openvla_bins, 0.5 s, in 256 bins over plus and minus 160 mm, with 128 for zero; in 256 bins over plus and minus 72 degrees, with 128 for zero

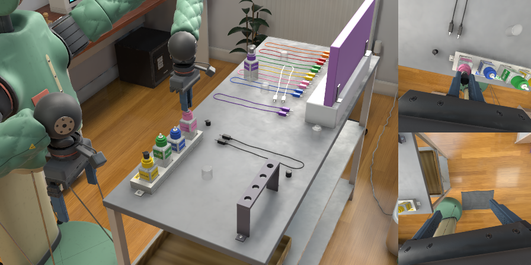R -258 137 1057, 4 82 58, -32 56 -76, 110. L -40 -88 1598, 4 82 58, -48 52 -70, 17. Base. Camera 998, -4 -82 -58

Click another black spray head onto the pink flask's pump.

128 128 128 128 128 128 255 129 136 134 128 127 128 77 128 128 128
